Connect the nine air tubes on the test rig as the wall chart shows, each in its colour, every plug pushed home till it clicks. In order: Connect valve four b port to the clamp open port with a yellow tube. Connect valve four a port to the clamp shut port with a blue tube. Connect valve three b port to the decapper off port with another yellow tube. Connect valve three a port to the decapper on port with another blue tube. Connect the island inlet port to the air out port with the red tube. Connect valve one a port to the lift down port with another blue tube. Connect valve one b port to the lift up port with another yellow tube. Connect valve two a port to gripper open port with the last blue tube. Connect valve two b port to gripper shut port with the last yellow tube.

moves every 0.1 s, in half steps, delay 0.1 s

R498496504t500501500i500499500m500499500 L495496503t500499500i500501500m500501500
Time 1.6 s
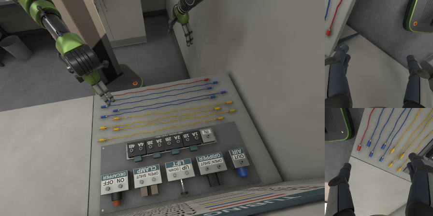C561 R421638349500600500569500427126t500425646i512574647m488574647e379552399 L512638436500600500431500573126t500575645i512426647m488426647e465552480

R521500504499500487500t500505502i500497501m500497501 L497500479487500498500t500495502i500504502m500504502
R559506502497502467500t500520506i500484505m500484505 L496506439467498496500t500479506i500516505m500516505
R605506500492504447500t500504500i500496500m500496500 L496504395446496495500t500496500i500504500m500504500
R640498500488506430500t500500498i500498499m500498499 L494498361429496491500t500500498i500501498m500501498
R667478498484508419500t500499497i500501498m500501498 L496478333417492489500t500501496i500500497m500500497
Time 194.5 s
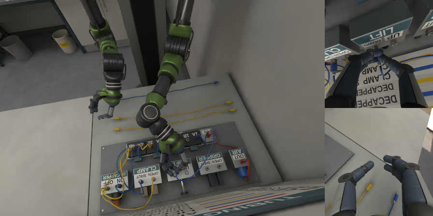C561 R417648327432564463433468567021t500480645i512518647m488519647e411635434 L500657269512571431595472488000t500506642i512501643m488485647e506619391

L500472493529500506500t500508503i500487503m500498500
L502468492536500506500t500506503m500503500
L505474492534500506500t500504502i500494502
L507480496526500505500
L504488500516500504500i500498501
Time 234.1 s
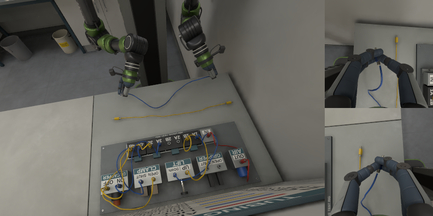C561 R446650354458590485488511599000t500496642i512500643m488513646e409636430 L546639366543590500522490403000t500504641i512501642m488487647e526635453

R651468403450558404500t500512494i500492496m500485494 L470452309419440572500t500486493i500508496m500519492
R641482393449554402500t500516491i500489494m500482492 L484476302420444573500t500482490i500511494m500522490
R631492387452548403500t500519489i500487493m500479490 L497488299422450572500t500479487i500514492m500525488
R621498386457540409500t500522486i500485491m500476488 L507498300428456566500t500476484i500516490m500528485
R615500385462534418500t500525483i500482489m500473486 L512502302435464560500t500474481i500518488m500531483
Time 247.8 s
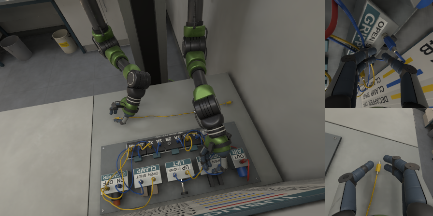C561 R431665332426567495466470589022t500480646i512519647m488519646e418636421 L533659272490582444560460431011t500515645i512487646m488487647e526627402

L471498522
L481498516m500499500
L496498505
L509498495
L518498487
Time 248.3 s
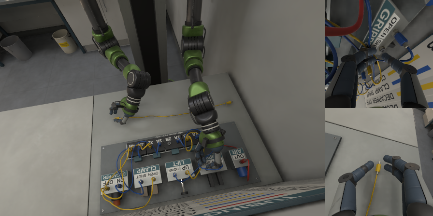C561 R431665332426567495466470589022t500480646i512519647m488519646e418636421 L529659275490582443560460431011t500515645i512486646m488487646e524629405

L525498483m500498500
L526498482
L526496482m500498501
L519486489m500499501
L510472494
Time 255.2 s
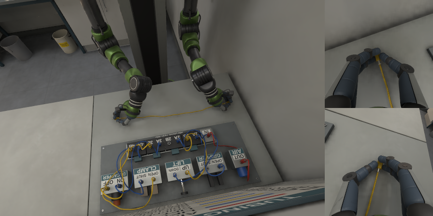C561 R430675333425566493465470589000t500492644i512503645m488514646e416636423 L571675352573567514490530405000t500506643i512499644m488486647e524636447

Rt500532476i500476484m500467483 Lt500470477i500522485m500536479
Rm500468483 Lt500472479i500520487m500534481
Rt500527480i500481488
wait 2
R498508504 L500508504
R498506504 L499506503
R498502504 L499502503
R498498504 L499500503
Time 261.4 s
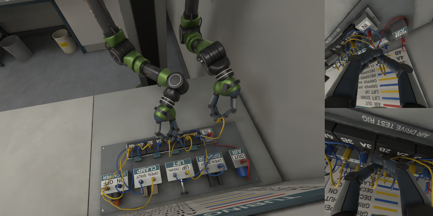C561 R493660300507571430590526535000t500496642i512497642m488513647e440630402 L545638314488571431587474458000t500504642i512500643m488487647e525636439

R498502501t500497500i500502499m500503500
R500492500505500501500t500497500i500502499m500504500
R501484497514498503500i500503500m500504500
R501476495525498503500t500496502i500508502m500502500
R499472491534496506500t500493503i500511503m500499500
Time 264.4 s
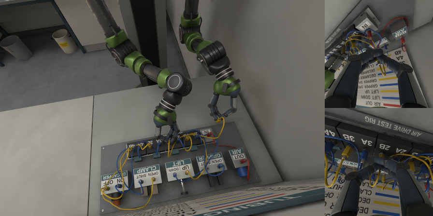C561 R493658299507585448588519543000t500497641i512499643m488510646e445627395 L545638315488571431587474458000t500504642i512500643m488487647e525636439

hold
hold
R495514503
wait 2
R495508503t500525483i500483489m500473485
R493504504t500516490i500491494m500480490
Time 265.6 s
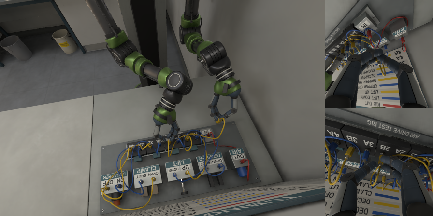C561 R493654302505587450588520544019t500481645i512516646m488517646e444627396 L545637314488571431587474458000t500504642i512500643m488487647e525636438

R488400538500498500500t500499500m500501500 L505470462500498500500
R465394535496494498500i500501500 L505470446500494500500
R437402535493488497500 L500476434500490500500
R400430539488482496500t500501500 L486482418500484500500
R368458544485476495500 L470488404500480500500
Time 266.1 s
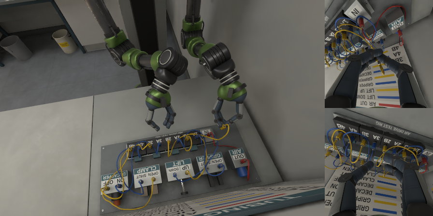C561 R487637308508586449586520547022t500480646i512518647m488519647e442629398 L546633304490572431588474461000t500504642i512500643m488487647e526635429

R342480548483472494500 L454492392500476500500
R326492552481468492500 L443496389499472498500
R323498554480466491500 L438496397499470498500t500485492i500508496m500522490
R328500556480468491500 L441498409499470498500t500481489i500511494m500525487
R347508552481472492500 L455504432500474500500
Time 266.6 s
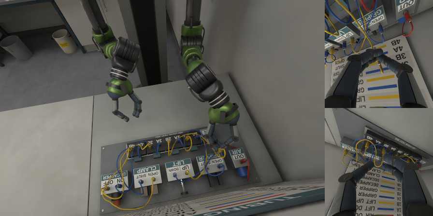C561 R452634318526578443574522563021t500480646i512518647m488519647e413636428 L535632281504572430594474479000t500504642i512501643m488487647e522628404

R372522544483476494500 L470516453500478500500t500486493i500506497m500520491
R409538531486484497500 L486534473500484500500t500488494i500504498
R442548520491490496500 L495552487500490500500m500519491
R472546512 L500564496i500505497
R488536507497498499500 L500566500
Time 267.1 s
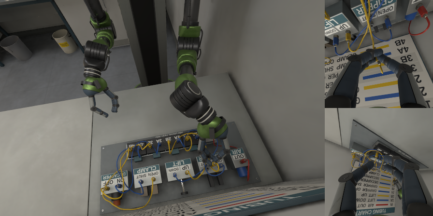C561 R434640324535572440567525570021t500480646i512518647m488519647e410632449 L532638275512572431596474489000t500504643i512501643m488487647e519625398

R497522502 L499558503
L500546504
R499504503 L500528504
hold
hold
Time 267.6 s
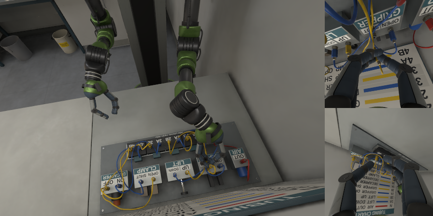C561 R433644324535572440567526570021t500480646i512518647m488519647e411631452 L532648275512572431596474489000t500504643i512501643m488487647e519626399

hold
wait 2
L497502499498504497500
L492508498498506492500
L485512498
L479514496500504496500
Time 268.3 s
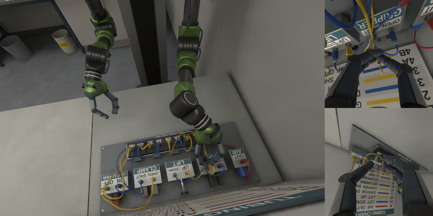C561 R433644325535572440567526570021t500480646i512518647m488519647e411631452 L531649274512571431595472488000t500504643i512501643m488487647e519626400

L475514497
L475514497
L480510498
L491506501
R501498502 L505504504
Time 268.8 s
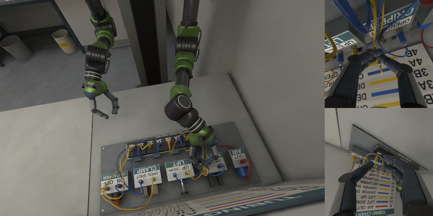C561 R433644325535572440567526570021t500480646i512518647m488519647e411631452 L527652273512571431595470487000t500504643i512501643m488487647e518626399

L520502507
L530502508
L533502508
L527504507
L519506505
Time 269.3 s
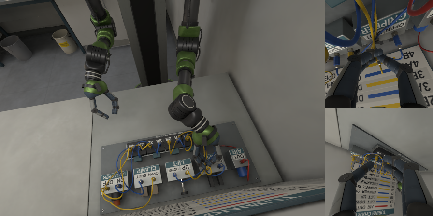C561 R433644324535572440567526570021t500480646i512518647m488519647e411631452 L531653274512571431595470487000t500504643i512501643m488487647e519626400

L511506503
hold
hold
hold
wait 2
L502498503502500485500
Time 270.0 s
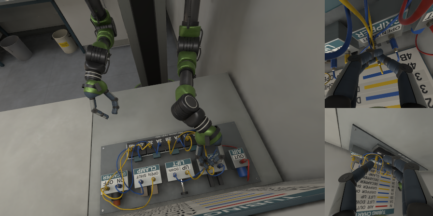C561 R433644324535572440567526570021t500480646i512518647m488519647e411631452 L533654274512571431595470487000t500504643i512501643m488487647e520627401

L505500504505500469500
L508502505507500456500
L509506504507500454500
L507508503507500461500
L505508501506500471500
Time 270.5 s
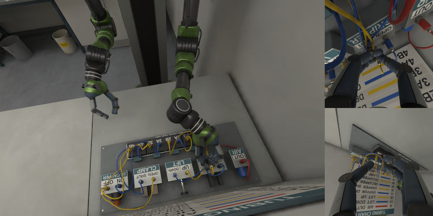C561 R433644324535572440567526570021t500480646i512518647m488519647e411631452 L534655275530568434584448485000t500504643i512501643m488487647e517626400

L504506502501500490500
L504502502498500508500
L502498503495500524500
L501492502494500534500
L497490502492500537500
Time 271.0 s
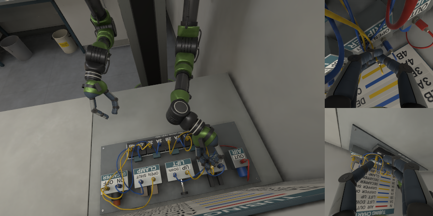C561 R433644324535572440567526570021t500480646i512518647m488519647e411631452 L535655275529569433585450485000t500504643i512500643m488487647e518626400

L496490500492500537500
L491492501495500531500
L488496500497500523500
hold
hold
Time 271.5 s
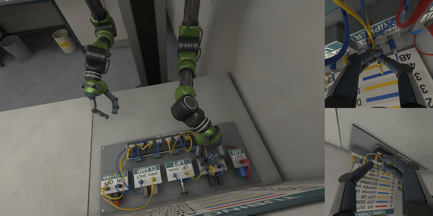C561 R433644324535572440567526570021t500480646i512518647m488519647e411631452 L533654275513571431594470487000t500504643i512500643m488487647e520627401

hold
hold
L498498504495502499500
L495500503492504495500
L495506503
L497510502
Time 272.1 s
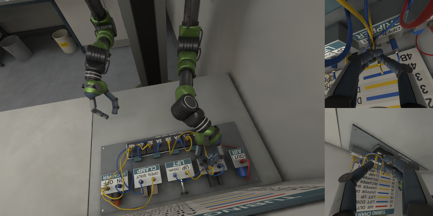C561 R433644324535572440567526570021t500480646i512518647m488519647e411631452 L532655275513569429594469486000t500504643i512501643m488487647e520627402

L499512503497502499500
L501514502
L501514502t500485492i500507496m500522490
L501514502t500482489i500510494m500524488
Lt500478487i500513493m500527486
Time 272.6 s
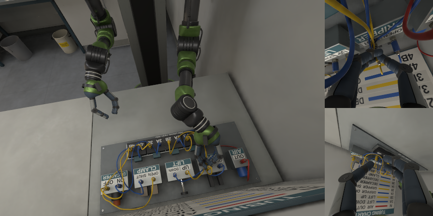C561 R433644325535572440567526570021t500480646i512518647m488519647e411631452 L532656275512568428594468486000t500504643i512501643m488488647e520627403

Lt500475484i500515491m500530484
Lt500472480i500517489m500532481
Lt500470477i500518488m500534480
Li500518488
Lm500534480
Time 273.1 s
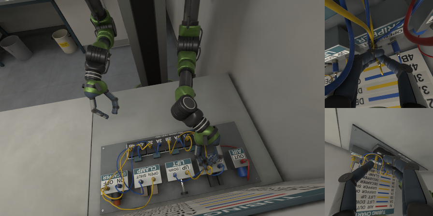C561 R433644325535572440567526570021t500480646i512518647m488519647e411631452 L532657275512568427594468486000t500504642i512504642m488488647e520627403

hold
hold
L499510503
hold
L499510503
L499512503
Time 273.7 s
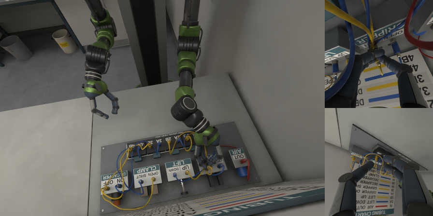C561 R433644324535572440567526570021t500480646i512518647m488519647e411631452 L532657275512568428594468486000t500504642i512504642m488488647e520628403

L498516501
hold
L501516502
L501516502
hold
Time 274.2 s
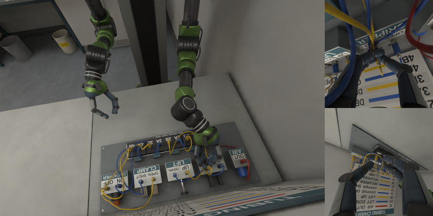C561 R433644325535572440567526570021t500480646i512518647m488519647e411631452 L532657275513567427594468486000t500504642i512504642m488488647e520627403

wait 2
L499512503t500480488i500510494m500522490
L499508503t500496498i500502499m500504499
L499506503t500501500i500499500m500499500
L501502502504498500500
L501488497511498503500t500501500i500500499m500498500
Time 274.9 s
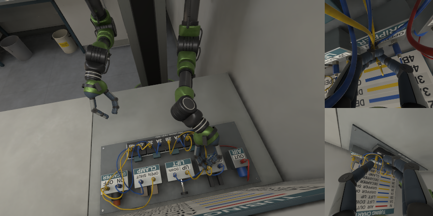C561 R433644325535572440567526570021t500480646i512518647m488519647e411632452 L532658275512568428594468486000t500506643i512501643m488487647e520628403

L501476495523496507500t500500499i500501499m500499500
L502466492534496510500t500508501i500489501m500493500
L503464489542496512500t500507502i500489502m500496500
L502470492538498510500t500511502i500484503m500493499
L502480496528498509500t500509502i500488503m500498500
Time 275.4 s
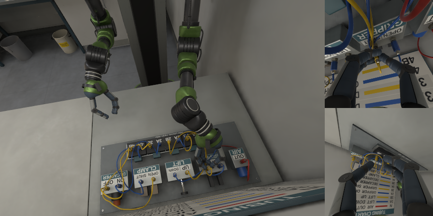C561 R433644324535572440567526570021t500480646i512518647m488519647e411631452 L532654273510581442595476483007t500512644i512493644m488482647e519622393

L502488499516500504500t500506501m500501500
L501494502t500503501i500495501m500502500
L501496502503500501500i500497501
hold
L501498502
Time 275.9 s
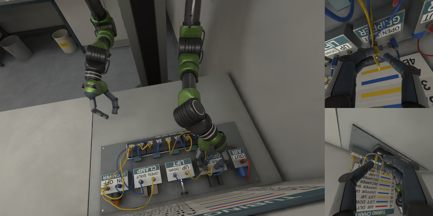C561 R433644325535572440567526570021t500480646i512518647m488519647e411631452 L532653273508586450596480481020t500519645i512483646m488481647e519620389

hold
hold
hold
L501500502
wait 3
Lt500498500i500502500m500503500
Lt500494498i500505499m500505499
Lt500498500i500502500m500502500
